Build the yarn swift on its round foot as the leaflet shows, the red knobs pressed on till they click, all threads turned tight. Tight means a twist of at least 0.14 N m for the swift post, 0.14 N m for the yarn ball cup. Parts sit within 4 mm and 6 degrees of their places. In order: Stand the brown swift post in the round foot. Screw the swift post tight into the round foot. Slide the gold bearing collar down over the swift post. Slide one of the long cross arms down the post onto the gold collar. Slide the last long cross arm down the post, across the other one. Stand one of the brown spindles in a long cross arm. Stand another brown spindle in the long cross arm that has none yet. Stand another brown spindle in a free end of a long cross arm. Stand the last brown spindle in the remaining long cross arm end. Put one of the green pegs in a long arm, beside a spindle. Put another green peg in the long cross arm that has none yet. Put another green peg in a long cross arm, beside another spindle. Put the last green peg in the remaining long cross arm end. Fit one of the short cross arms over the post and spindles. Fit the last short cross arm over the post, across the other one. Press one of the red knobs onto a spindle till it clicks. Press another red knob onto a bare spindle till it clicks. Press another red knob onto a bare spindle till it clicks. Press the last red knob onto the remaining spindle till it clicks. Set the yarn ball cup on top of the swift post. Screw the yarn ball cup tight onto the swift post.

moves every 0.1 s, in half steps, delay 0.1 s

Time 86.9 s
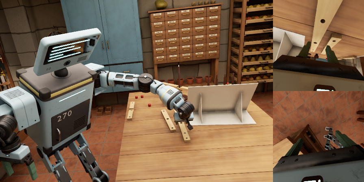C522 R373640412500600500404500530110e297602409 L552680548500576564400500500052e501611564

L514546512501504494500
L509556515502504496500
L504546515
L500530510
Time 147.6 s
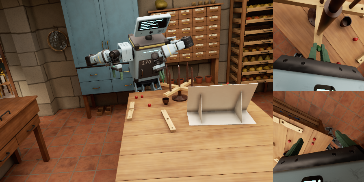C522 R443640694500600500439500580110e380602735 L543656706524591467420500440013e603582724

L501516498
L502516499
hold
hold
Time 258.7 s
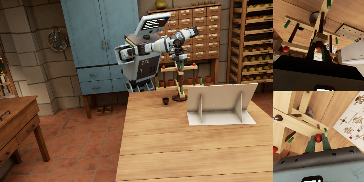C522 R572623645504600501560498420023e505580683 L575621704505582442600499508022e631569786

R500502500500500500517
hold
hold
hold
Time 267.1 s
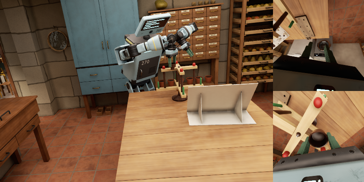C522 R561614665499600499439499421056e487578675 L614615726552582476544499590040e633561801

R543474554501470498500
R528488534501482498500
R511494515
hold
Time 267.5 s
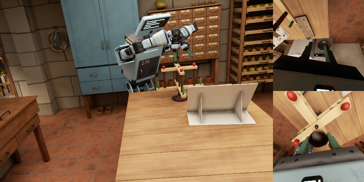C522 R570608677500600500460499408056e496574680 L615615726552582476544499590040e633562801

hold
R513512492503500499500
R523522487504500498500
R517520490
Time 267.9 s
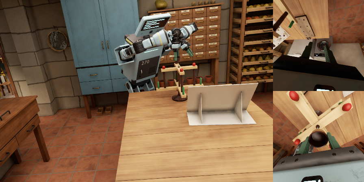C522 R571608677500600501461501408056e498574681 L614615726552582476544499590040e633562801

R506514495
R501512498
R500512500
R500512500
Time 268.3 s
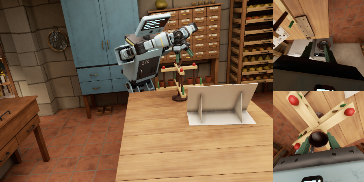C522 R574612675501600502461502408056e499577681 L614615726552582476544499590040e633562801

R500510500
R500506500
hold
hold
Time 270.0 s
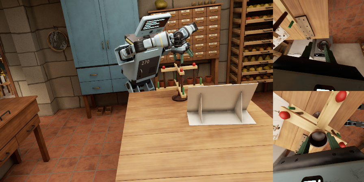C522 R574614676502600501442500581055e498573682 L615615726552582476544499590040e633561801

R498502499500618500500
R498502499500618500500e499488504
R498502499500618500500
R498500499500618500500e497482508
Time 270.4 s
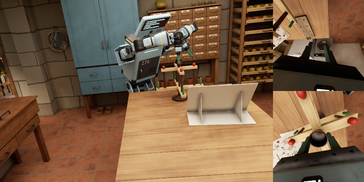C522 R574614676501600501526499597055e498570683 L615615726552582476544499590040e633561801

R498500499500618500500
R498500499500616500500e500486507
R498500499501616498500
R498500499501618498500e497482508
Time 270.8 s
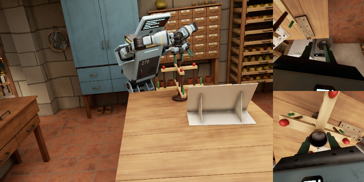C522 R574614675501600501591499541055e498567684 L614615726552582476544499590040e633561801

R498500499500618500500
R498500499500618500500
R498498499499616497500e497480508
R498498499498616499500
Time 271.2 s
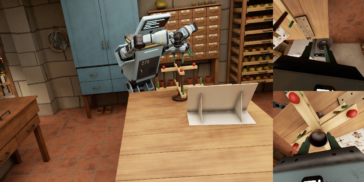C522 R574614675500600501589501455055e498564686 L614615726552582476544499590040e633561801

R500498500498616499500e497480512
R500498500499608497500
R499498497499568497500
R499498497500524500500
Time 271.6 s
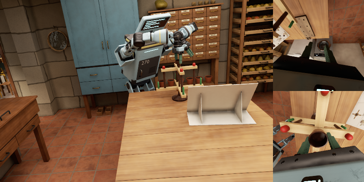C522 R574614676500600502526501403055e497560688 L614615726552582476544499590040e633561801

hold
hold
R499498497500500500515
hold
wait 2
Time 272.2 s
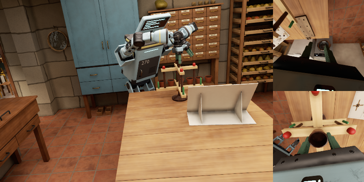C522 R574614676500600502514502401055e497560688 L614615726552582476544499590040e633561801

hold
hold
R502500501500492500500
R501498503500450500500e500500500
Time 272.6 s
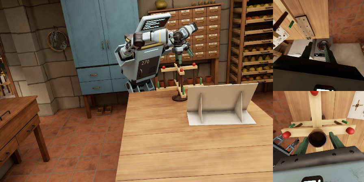C522 R573614675500600502514502401070e497560688 L614615726552582476544499590040e633561801

R501496503500406500500
R500496500500386500500
R500500500500384500500e500516490
R500502500500382500500
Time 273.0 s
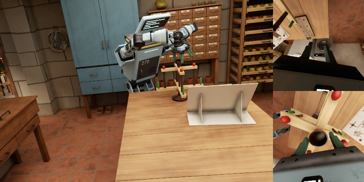C522 R574613676501600502567501425070e497562687 L614615726552582476544499590040e633561801

R500500500500382500500
R500500500500382500500e501516491
R500500500500382500500
R500500500499382502500e501512496
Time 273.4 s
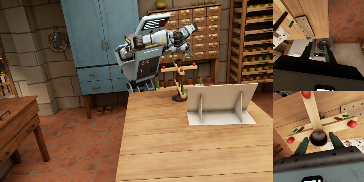C522 R574613676501600502600499505070e497565685 L614615726552582476544499590040e633561801

R500502500499382502500
R502500501500382500500
R500502500500384500500e502512494
R500502500500382500500
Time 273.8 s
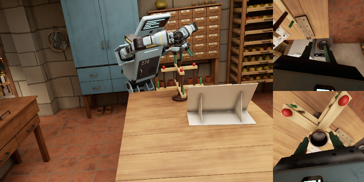C522 R574613676501600501559498580070e498569683 L614615726552582476544499590040e633561801

R499500502500382500500
R500502500500382500500e502508497
R500500500499382502500
R500500500499382502500
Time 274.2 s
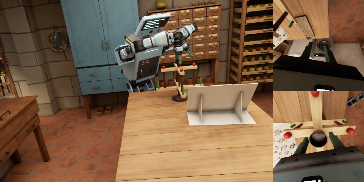C522 R574613676501600502475499597070e498571682 L614615726552582476544499590040e633561801

R502500501500384500500e502512497
R500500500500382500500
R500500500500382500500
R500502500500382500500e502508497
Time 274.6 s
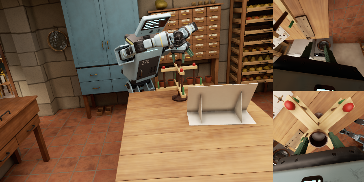C522 R574613676501600501409500542070e498574681 L614615726552582476544499590040e633561801

R502500501500382500500
R500500500500382500500
R500502500500384500500e501504498
R500500500500384500500
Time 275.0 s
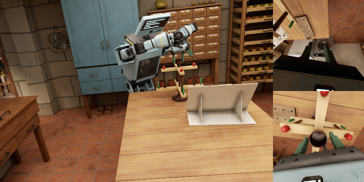C522 R574613676501600502410501456070e499576681 L614615726552582476544499590040e633561801

R499498502500390500481
R500500500500430500500
R500500500500476500500
R500500500
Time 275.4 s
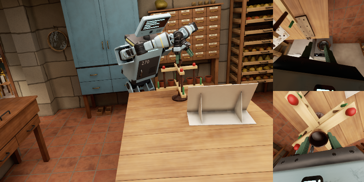C522 R574613676501600501463502407056e499578681 L614615726552582476544499590040e633561801

R500500500500508500500
R500500500500550500500e499492502
R500500500500594500500
R500500500500614500500e499490502
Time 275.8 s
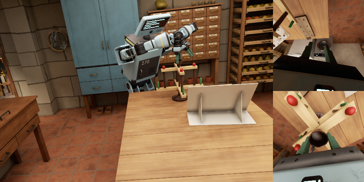C522 R574613676501600501450502413055e499577681 L614615726552582476544499590040e633561801

R500500500500618500500
R499500497500620500500e497490501
R499500497500620500500
R499500497500618500500e497490501
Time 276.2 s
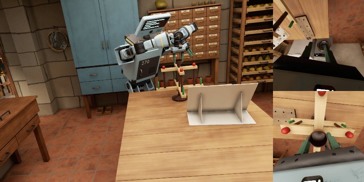C522 R574613676501600502402501483055e499575681 L614615726552582476544499590040e633561801

R498500499500618500500
R498500499500618500500e496486502 Le499498502
R497500498500618500500 Le501506498
R497500498499618502500
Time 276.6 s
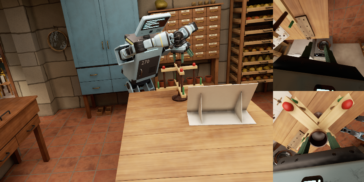C522 R574613676501600502425500566055e498573682 L615615726552582476544499590040e633561801

R497500498499620502500
R497500498500620500500e498488503
R497500498500618500500
R496500499500618500500e497482505
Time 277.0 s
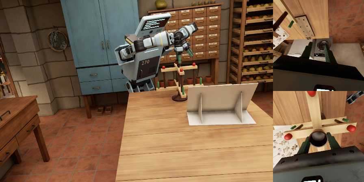C522 R574613676501600502504498600055e498571683 L615615726552582476544499590040e633561801

R496500499500618500500 L498500499
R496498499500618500500
R497498501500618500500e500484507
R497498501500618500500
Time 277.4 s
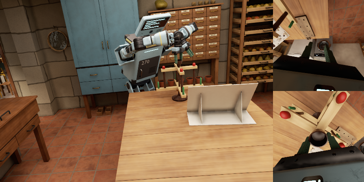C522 R574614676501600502580498560055e497568683 L615615726552582476544499590040e633561801

R497498501500618500500e500484507
R497498501500618500500
R497498501500618500500e500480510
R498498499500618500500
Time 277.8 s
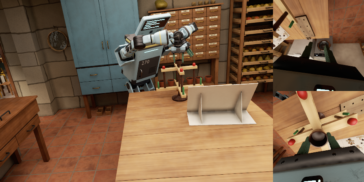C522 R574614676501600502597500475055e497565685 L614615726552582476544499590040e633561801

R500498500500610500500e501480513
R500498500500568500500
R500498500500526500500
hold
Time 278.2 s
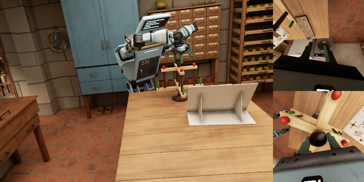C522 R574614676501600502555501417055e497561687 L614615726552582476544499590040e633561801

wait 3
R500496500
hold
R500494500
hold
hold
R500494500498500499515
hold
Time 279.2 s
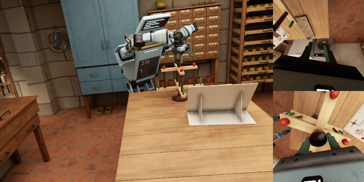C522 R574614676500600502553501415055e497561687 L614615726552582476544499590040e633561801

hold
hold
R500502500502474501500
R500502500502430501500
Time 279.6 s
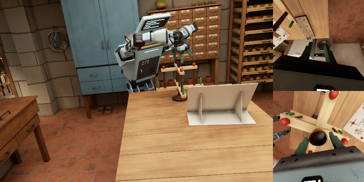C522 R574613676501600501553500415070e497561688 L614615726552582476544499590040e633561801

R498500499500402500500
R500500500500392500500e497512493
R500500500499392502500
R500502500499392502500
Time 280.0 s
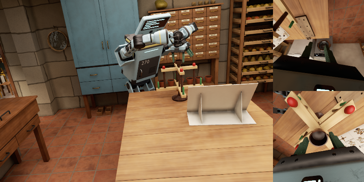C522 R574613676501600502594500465070e497564686 L614615726552582476544499590040e633561801

R500502500500390500500e498514492
R500500500500390500500
R500500500500392500500
R500502500500392500500e499512494
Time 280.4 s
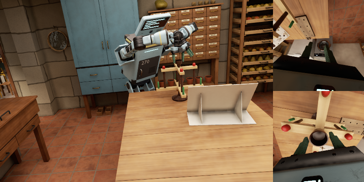C522 R574613676501600501589499545070e497567684 L614615726552582476544499590040e633561801

R500500500500390500500
R501498503499390502500
R499500502499392502500e502510497
R500502500500390500500
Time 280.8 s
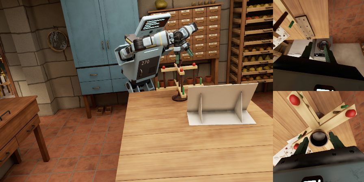C522 R574613676501600501527499596070e498570683 L614615726552582476544499590040e633561801

R500500500500390500500e502508497
R500502500500392500500
R502500501500392500500
R500500500500390500500e504506498
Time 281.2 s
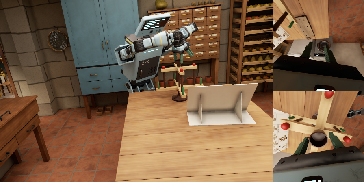C522 R574613676501600501448499585070e498572682 L614615726552582476544499590040e633561801

R500500500500392500500
R500500500500392500500
R500504500499390502500e504510498
R500500500500390500500
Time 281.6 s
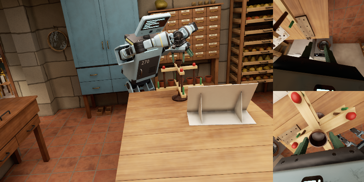C522 R574613676501600502402501520070e498575681 L614615726552582476544499590040e633561801

R500500500500390500500
R500498500500390500500e500502500
R502500501500392500500
R502500501500392500500
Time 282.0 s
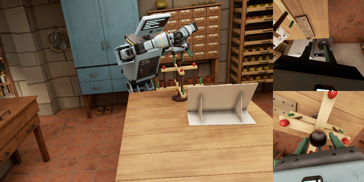C522 R574613676501600502419501441070e499576681 L614615726552582476544499590040e633561801

R500502500500414500481
R498500499500458500500
hold
R500500500
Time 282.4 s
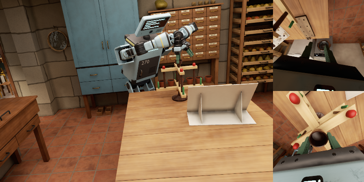C522 R574613676501600501466502406057e499578681 L614615726552582476544499590040e633561801

R500500500500528500500e499490502
R500500500500574500500e493484503
R500500500500606500500e495476504
R500500500500616500500
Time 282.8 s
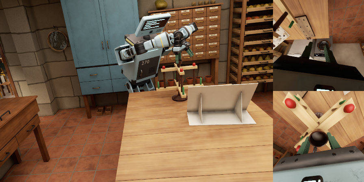C522 R574613676501600502443502418056e499576681 L614615726552582476544499590040e633561801

R498500499500618500500e495484504 Le500500500
R498500499500620500500
R498500499500620500500e498486503
R499500497500618500500
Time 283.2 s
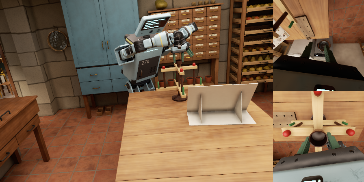C522 R574613676501600502400501492056e498573682 L614615726552582476544499590040e633561801

R498500499500618500500e499486504
R498500499500618500500
R498498499500618500500e497486505
R497498498500618500500
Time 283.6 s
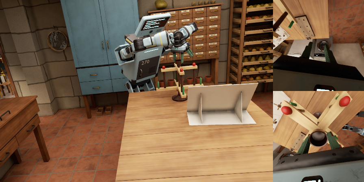C522 R574613676501600502431499572056e498570683 L614615726552582476544499590040e633561801

R497498498500618500500e498484506
R497498498500620500500
R497498498499614502500e499484509
R497498498499608502500
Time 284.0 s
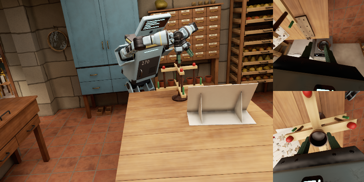C522 R574613676501600502513498599056e497567684 L615615726552582476544499590040e633561801

R498498499500606500500
R498498499500610500500
R498498499500616500500
R498498499500618500500e499480512
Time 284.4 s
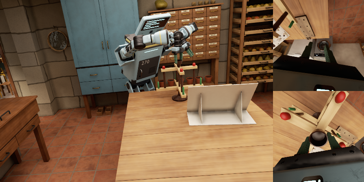C522 R574613676500600502582499558056e498565685 L614615726552582476544499590040e633561801

R498498499498618499500
R498498499498620499500
R498498499500618500500e499482512
R498496499501618498500
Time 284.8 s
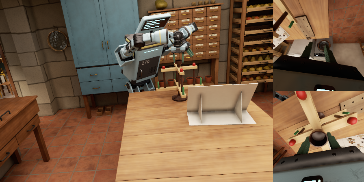C522 R574614676500600501596500473056e497561687 L614615726552582476544499590040e633561801

R498496499499604497500e499480512
R498496499498560499500
hold
R499496497500502500500
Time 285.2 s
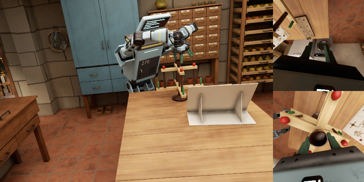C522 R574614676500600501556501417056e498558690 L614615726552582476544499590040e633561801

hold
hold
hold
R498496499500500500514
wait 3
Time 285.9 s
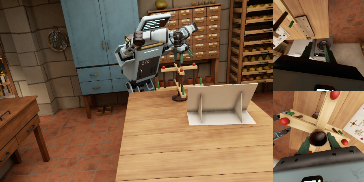C522 R574614676500600502555501416056e498558690 L614615726552582476544499590040e633561801

hold
hold
R500498500
hold
R502502501500484500500
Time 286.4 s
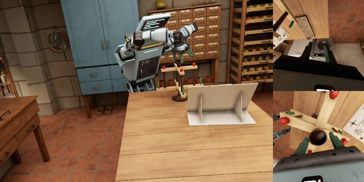C522 R573613675501600501555501416070e498558690 L614615726552582476544499590040e633561801

R500502500500440500500
R500502500500402500500e498514489
R500502500500388500500
R500502500499384502500
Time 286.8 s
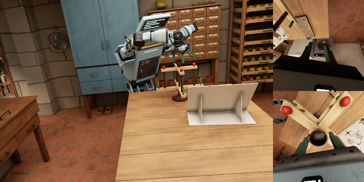C522 R574613676501600502583500445070e497560688 L614615726552582476544499590040e633561801

R500502500499384502500e501516491
R500500500500384500500
R499500502500384500500e500514490
R499500502499382502500
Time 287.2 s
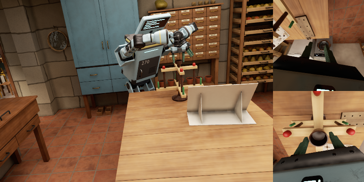C522 R574613676501600501596499528070e497564686 L614615726552582476544499590040e633561801

R500500500500384500500e503514492
R500502500502384501500
R500500500500384500500e502512494
R500500500500384500500
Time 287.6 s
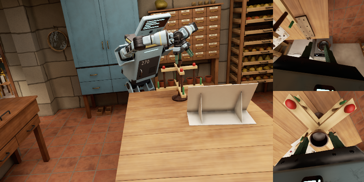C522 R574614676501600502539498592070e497567684 L614615726552582476544499590040e633561801

R500500500499384502500
R500502500499384502500e502512497
R502500501500382500500
R502500501500382500500e502510497
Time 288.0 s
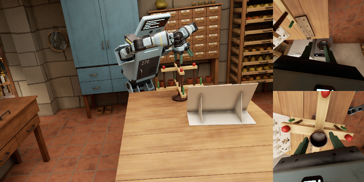C522 R574613675501600501454499589070e498570683 L614615726552582476544499590040e633561801

R500500500500384500500
R500500500500384500500
R500502500500384500500e499508497
R500500500500384500500
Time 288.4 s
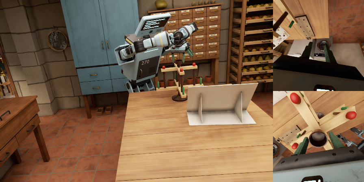C522 R574613676501600502402500521070e498573682 L614615726552582476544499590040e633561801

R499500502500384500500
R499502502500396500481e501508496
R500500500500442500500
R500498500500482500500
